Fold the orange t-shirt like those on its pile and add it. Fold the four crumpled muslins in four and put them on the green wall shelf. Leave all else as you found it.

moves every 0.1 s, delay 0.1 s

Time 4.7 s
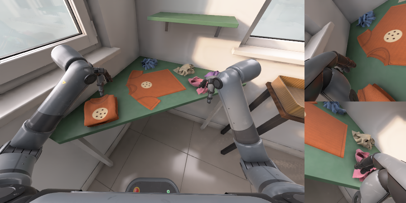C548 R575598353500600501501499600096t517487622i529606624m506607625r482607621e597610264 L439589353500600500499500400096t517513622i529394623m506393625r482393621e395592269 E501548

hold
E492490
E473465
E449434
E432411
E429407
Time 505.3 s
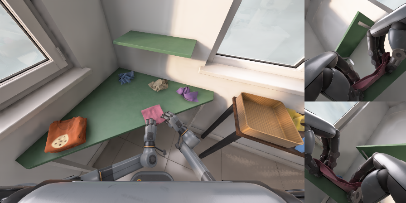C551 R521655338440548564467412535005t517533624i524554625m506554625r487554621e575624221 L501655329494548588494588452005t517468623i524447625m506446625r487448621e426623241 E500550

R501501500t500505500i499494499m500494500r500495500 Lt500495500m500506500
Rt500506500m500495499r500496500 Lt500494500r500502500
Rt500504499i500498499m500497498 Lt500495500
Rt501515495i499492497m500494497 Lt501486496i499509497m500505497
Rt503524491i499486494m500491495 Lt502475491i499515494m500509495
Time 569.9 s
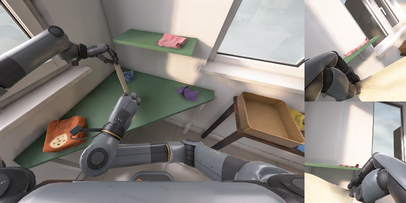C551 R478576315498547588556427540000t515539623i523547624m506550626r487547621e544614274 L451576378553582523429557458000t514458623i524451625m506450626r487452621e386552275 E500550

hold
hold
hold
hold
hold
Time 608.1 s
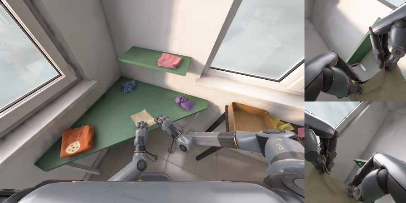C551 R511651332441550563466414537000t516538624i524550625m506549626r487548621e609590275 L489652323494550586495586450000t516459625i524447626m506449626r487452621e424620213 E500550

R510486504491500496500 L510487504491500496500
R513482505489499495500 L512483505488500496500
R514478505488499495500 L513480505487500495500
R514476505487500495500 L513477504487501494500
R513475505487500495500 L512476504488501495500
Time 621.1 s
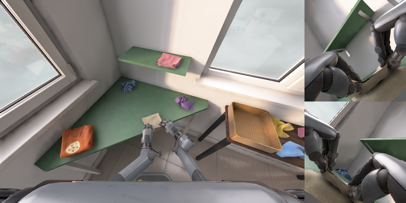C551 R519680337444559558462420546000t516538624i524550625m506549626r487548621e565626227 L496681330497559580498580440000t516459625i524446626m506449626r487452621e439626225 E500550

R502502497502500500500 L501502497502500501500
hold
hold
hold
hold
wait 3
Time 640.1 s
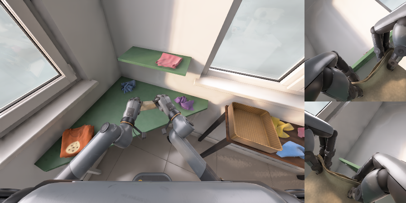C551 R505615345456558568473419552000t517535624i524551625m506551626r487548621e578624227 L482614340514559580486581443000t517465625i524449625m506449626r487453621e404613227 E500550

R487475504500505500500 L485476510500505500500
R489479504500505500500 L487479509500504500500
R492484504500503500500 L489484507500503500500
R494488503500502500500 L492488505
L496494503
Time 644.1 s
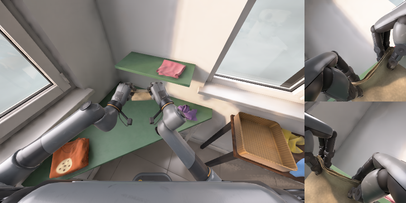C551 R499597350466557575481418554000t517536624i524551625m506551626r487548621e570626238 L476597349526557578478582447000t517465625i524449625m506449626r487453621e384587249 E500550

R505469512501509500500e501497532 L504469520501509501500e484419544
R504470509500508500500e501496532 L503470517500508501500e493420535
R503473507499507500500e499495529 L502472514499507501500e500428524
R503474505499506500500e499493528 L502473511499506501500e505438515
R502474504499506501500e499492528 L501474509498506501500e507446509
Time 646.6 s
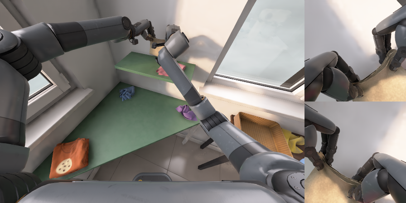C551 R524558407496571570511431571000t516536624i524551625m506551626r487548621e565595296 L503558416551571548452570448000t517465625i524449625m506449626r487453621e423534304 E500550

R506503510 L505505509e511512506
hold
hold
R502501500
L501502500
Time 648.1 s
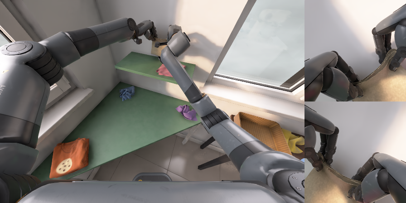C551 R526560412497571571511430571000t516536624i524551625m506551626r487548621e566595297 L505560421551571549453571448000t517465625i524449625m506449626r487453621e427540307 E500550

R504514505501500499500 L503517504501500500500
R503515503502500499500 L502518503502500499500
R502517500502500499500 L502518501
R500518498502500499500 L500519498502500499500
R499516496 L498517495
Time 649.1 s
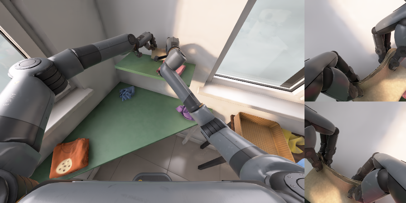C551 R525573408498567574509426567000t516536624i524551625m506551626r487548621e567603290 L503572417552568552454573450000t517465625i524449625m506449626r487453621e421546305 E500550

R495505485 L494507484
R496505485 L494507485
R496506486 L494507486
R496507486 L494509486
R496509486 L495510486
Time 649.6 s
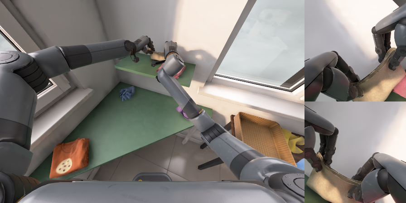C551 R522575401498567574509426567000t516536624i524551625m506551626r487548621e567607285 L500575409552568552454573450000t517465625i524449625m506449626r487453621e414541302 E500550

R496510487 L495511487
R496511487 L495512488
R497511488 L495513488
R497512488 L495513488
R497511488 L495512488
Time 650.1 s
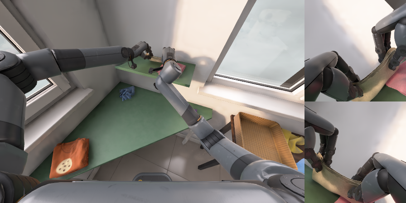C551 R519580394498567574509426567000t516536624i524551625m506551626r487548621e567611280 L498580403552568552454573450000t517465625i524449625m506449626r487453621e409540299 E500550

R497511488 L495513488e490507494
R497511488 L495513488
R497511489 L496513489
R498510491 L496510492
R499508493 L497509494
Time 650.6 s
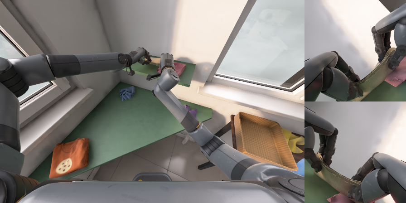C551 R517585388499567574509426567000t516536624i524551625m506551626r487548621e567615275 L495585397552568552454573450000t517465625i524449625m506449626r487453621e405542296 E500550

R500506495e504501496 L498507496
L499504498
hold
hold
R501499500499500500500t504528488i499483493m500491495r500502500 L500501499t503470487i499517492m500509494r500497501
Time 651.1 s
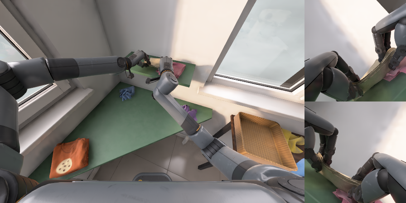C551 R516587387498567574509426567000t516536624i524551625m506551626r487548621e568615274 L495587395552568552454573450000t517465625i524449625m506449626r487453621e404543295 E500550

R500498500t502512495i500498498m500503498r499507500 L501501499t502487494i500500499m500497498r499493500
R499497499t500492499i501515500m500514499r498517500 L501500498t500507499i501487501m500488499r498481502
R499498499t500486499i502520500m500519499r498518500 L502500497t500515499i501485499m500485499r498479501
R498498498t500482500i502521498m500517499 L502500496t500519500i502481499m500487499r499486500
R498497498t500489501i501512499m500510500r499509500 L502499496t500511500i501488499m500489500r499493499
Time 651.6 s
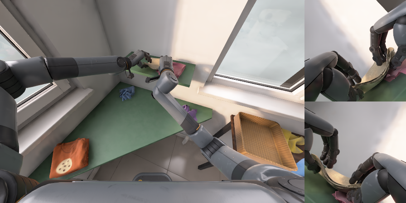C551 R516586387499568573509427568027t517525623i525568625m506568625r486567621e567615275 L495587395552568552453573450025t517476623i525433625m506434625r486432622e404542295 E500550

R497497497t500497500i500504500m500504500r499506500 L501498495t500503500r500496499
R497498495 L500498494i500499500
R498498494t500501500 L499498494
R498497494 L498497494
R497497494 L498498493
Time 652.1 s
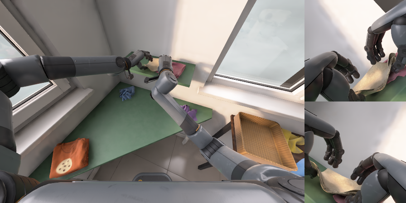C551 R514585384498568573509427568035t517521624i526572625m506572625r485573621e566615275 L495586392552568552453573451035t517479623i526427625m506428625r485428621e403539294 E500550

R497498493 L498498493
R497498492 L498499492
R496498491 L497498491
R496498490e503500499 L496498490
R495498489e506499500 L496498489
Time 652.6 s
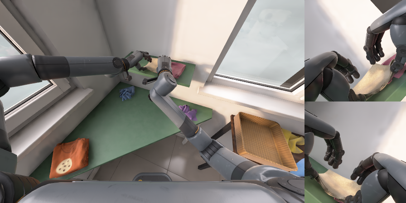C551 R512584380498568573509427568035t517521624i526572625m506572625r485573621e566616273 L493585387552568552453573451034t517479623i526428625m506428625r485428621e400537291 E500550

R495497488e504500499 L495497487
R494497487e501501498 L495497486
R494497484e504500499 L493497484
R493496482e503501498 L493496482
R492496480e499502496 L492496480
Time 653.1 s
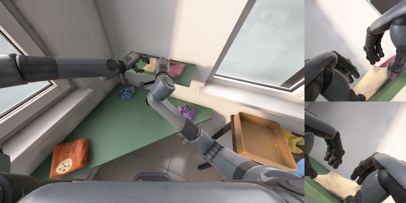C551 R509582372498568574509427568035t517521624i526572625m506572625r485573621e568616272 L490583379552568552453573450034t517479623i526428625m506428625r485428621e396534285 E500550

R492496481 L492496481
R495497488 L495498488
hold
hold
hold
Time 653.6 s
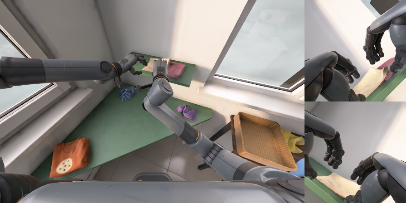C551 R507581367499568573509427568035t517521624i526572625m506572625r485573621e567617271 L488582374552568552453573451034t517479623i526428625m506428625r485428621e393532281 E500550

hold
hold
hold
R500499499 L500499499
hold
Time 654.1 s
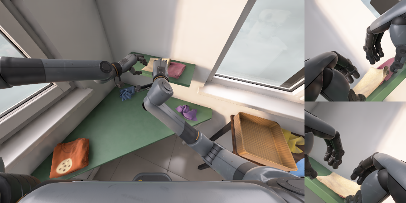C551 R507581367499568573509427568035t517521624i526572625m506572625r485573621e567617271 L488582374552568552453573451034t517479623i526428625m506428625r485428621e393532281 E500550

R500500500
hold
hold
B501500504
B504500514
B507500529
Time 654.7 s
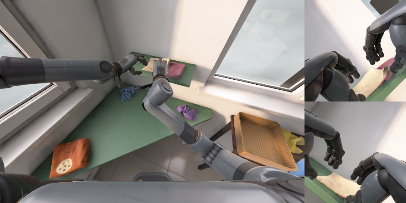C551 R507581367498568573509427568035t517521624i526572625m506572625r485573621e566617272 L488582374552568552453573451034t517479623i526428625m506428625r485428621e392532281 E500550

R498501501 L498500501 B511500545
L496500501 B514501558
R496500501 B516501567
L497501500 B517501571
B518501573
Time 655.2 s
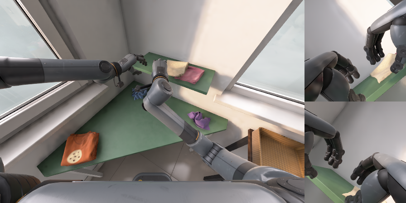C551 R506581367498568573509427568035t517521624i526572625m506572625r485573621e565617274 L487582374552568552453573451034t517479623i526428625m506428625r485428621e391532278 E500550

B518501572
B517501568
B515501560
B512501549
L501499499 B509501535
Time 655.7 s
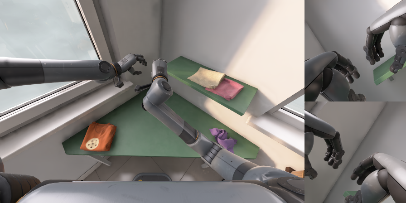C551 R506581366499568573509427568035t517521624i526572625m506572625r485573621e566617273 L487582374552568552453573450034t517479623i526428625m506428625r485428621e391532279 E500550

R502499498 B505500520
R503499498 L503499499
R504500499 L504499499
R503500499
hold
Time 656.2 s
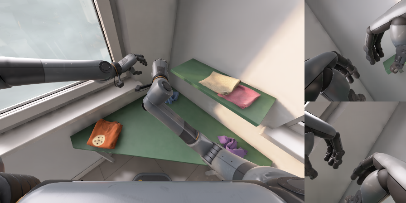C551 R507581367499568573509427568035t517521624i526572625m506572625r485573621e567617271 L488582374552568552453573451034t517479623i526428625m506428625r485428621e393532281 E500550

hold
hold
hold
hold
R501501500 L501501500
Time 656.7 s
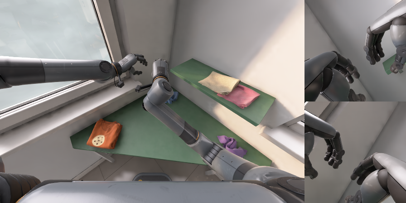C551 R507581366499568573509427568035t517521624i526572625m506572625r485573621e567617271 L488582374552568552453573451034t517479623i526428625m506428625r485428621e393532281 E500550

R500505500e500506500 L500506500e500506500
R500513500e500513500 L500512500e500513500
R499519500e500519500 L500519500e500519500
R500524500e501522498 L500525500e500523501
R500526500e501522497 L500526500e500524501
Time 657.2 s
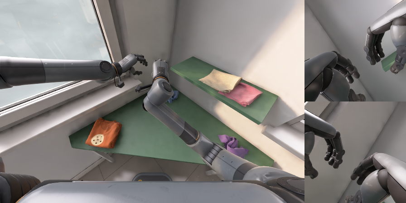C551 R507582366499568573509427568035t517521624i526572625m506572625r485573621e567619271 L488583374552568552453573451034t517479623i526428625m506428625r485428621e393534281 E500550

R500523500e501521498 L500523500e500522500
R500520500e500520500 L500520500e500520500
R500519500e500520500 L500519499e500520500
R500519500e500520500 L500518500e500519500
R501519500e500520500 L500518500e500519500
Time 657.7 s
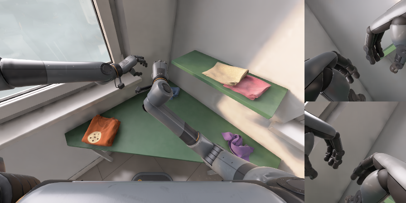C551 R507583366499568574509427568035t517521624i526572625m506572625r485573621e567619270 L488584374552568552453573451034t517479623i526428625m506428625r485428621e393534281 E500550

R501519500e500520500 L500519500e500520500
R500520499e500520500 L500520500e500520500
R500520499e500520501 L500520500e500520500
R500517500e499520503 L500516500e500518499
R500510500e498515504 L500510499e500513498
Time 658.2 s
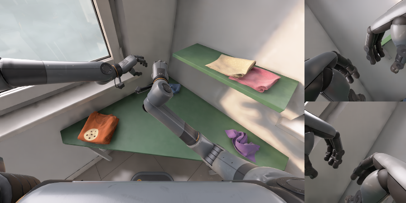C551 R507583366499568573509427568035t517521624i526572625m506572625r485573621e567619270 L488584374552568552453573451034t517479623i526428625m506428625r485428621e393534281 E500550

hold
hold
hold
hold
hold
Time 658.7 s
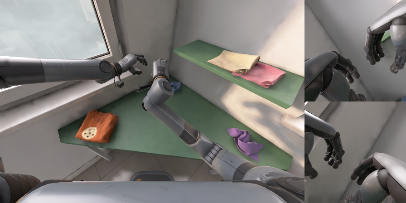C551 R507581366498568573509427568035t517521624i526572625m506572625r485573621e567617271 L488582374552568552453573451034t517479623i526428625m506428625r485428621e393532281 E500550

R504504499t500502500i500498500m500499500r500498500 L498502499498500498500
R508507497500499500500t500506499i500496499m500498499 L496502496497500497500
R514511495499498499500t500502500i500498500m500499500 L493503493495499495500
R518514494499497499500t500499500 L492504491493499493500
R522518493499496499500t500498500i500501500 L490505489491499491500
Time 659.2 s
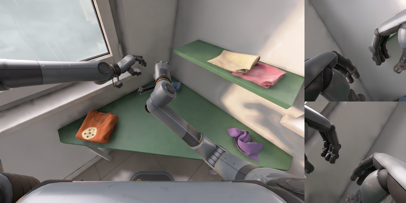C551 R511585365498569573507427569029t517525623i526570625m506571624r485571621e573619266 L485583372556568548458573446034t517479623i526428625m506428625r485428621e390534278 E500550

R525520493499496499500 L488506488490499490500
R526521494499496499500 L487506487490498490500
R524521495499495499500 L487506487490498490500
R523521497499495499500e528495478 L487506487490499490500
R522521498499495499500 L487506487490499490500
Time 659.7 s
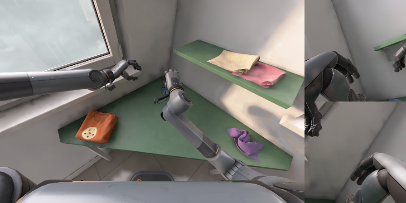C551 R524596362493570571499429570031t517523623i526570624m506571625r485571621e588619253 L479586365567564538473568432034t517479623i526428625m506428625r485428621e384540269 E500550

R521522500499496499500 L487507487491499490500
R520521501499496499500 L488507488491499490500
R518521503499495499500 L487507487490499490500
R516521504499495500500 L487506488491499490500
R513521506499495500500 L488506488491499490500
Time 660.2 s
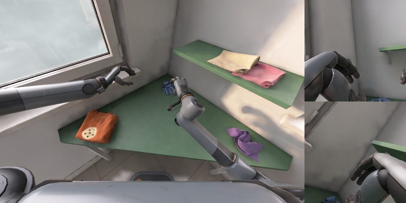C551 R535607363488571569492430571031t517523623i526570624m506571625r485571621e597616244 L472589357577557528486558420034t517479623i526428625m506428625r485428621e379545260 E500550

R512521508500495499500 L487506488491500490500
R510521509500494499500 L487507487491500489500
R509521510499494499500 L487508487491500489500
R509521511499494499500e506495504 L488506487491500490500
R509521513500494500500e504496506 L488507487490500490500
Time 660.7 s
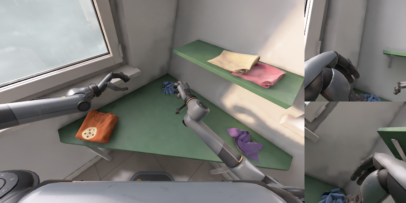C551 R541619367482573566483431571031t517523623i526570624m506571625r485571621e601613243 L466592350587545520496546411034t517479623i526428625m506428625r485428621e377545253 E500550

R510521514500494500500 L488507487490499490500
R510521514499494499500 L487507487490499490500
R510521515499493499500 L487507486490499489500
R510521516500493500500 L488507487491499489500
R511521517500493500500 L488507487490499490500
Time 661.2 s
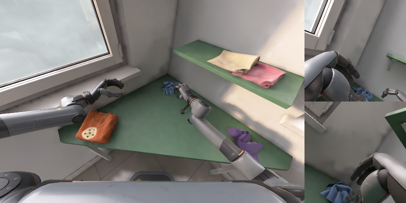C551 R546631375475573563474432569031t517523623i526570624m506571625r485571621e601612248 L459595342594531515505529404034t517479623i526428625m506428625r485428621e377543248 E500550

R512521518500493499500 L487507487490499490500
R512520519500493499500 L487507487490499490500
R511520518499493500500 L488507487490499490500
R511519517499494500500 L489506488491499491500
R510516516500495499500 L491506489492499493500
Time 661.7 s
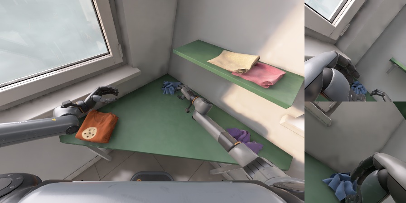C551 R551642385467574559465433565031t517523623i526570624m506571625r485571621e600610259 L453598335598515513511509401034t517479623i526428625m506428625r485428621e376541244 E500550

R507512512500496499500 L493504492494499495500
R505508508500497500500 L495503494495500496500
R502504504 L498501497
R500501501
hold
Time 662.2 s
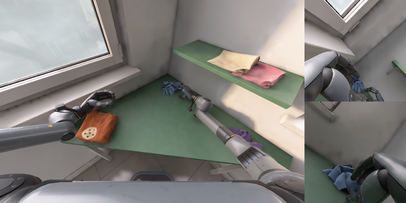C551 R554646390464574557461433563031t517523623i526570624m506571625r485571621e598609264 L450600332599509512512500401034t517479623i526428625m506428625r485428621e377540242 E500550

L500500500
hold
hold
R501501500
L500501501
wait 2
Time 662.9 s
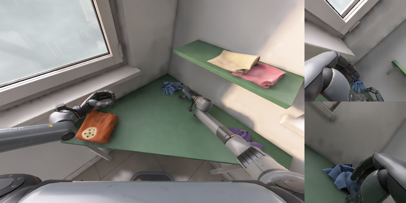C551 R554647390464574557461433563031t517523623i526570624m506571625r485571621e598609264 L450600332599509512512500401034t517479623i526428625m506428625r485428621e376540243 E500550

hold
R500501504500498500500t500494500i501506500m500506500r499506500
R500502507501496500500t500488500i501512500m500511500r499511500
R500501508501496501500t500488500i501512500m500511500r499511500
R499502508501496501500m500507500r499508499
R498501508501497501500t500495500
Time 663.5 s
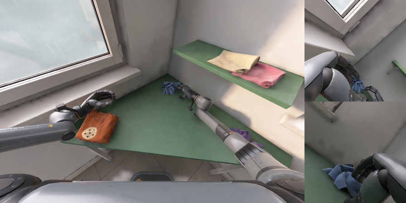C551 R554647392461573556458432560052t517513623i527582624m506582625r484581621e596607269 L450600332599509512512500401034t517479623i526428625m506428625r485428621e376540243 E500550

R497502508501497500500
R497503508t500496500
R496503509500499500500t499495500
R495503509
R493503510t499494501
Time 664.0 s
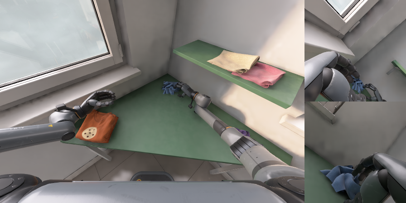C551 R552647397458572555456431557055t517512623i527583624m506583625r484584621e592606275 L450600332599509512512500401034t517479623i526428625m506428625r485428621e376540243 E500550

R492503511
R490503511t499494501
R490504509
R491504508
R492504505t500495500
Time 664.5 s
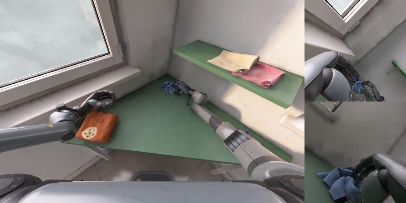C551 R548646402458572555456431557056t516511624i527583624m506583625r484584621e588605280 L450600332599509512512500401034t517479623i526428625m506428625r485428621e376540243 E500550

R492504504t500494499
R492505503t501494499
R492505502
R493504501
R493504501t502495500
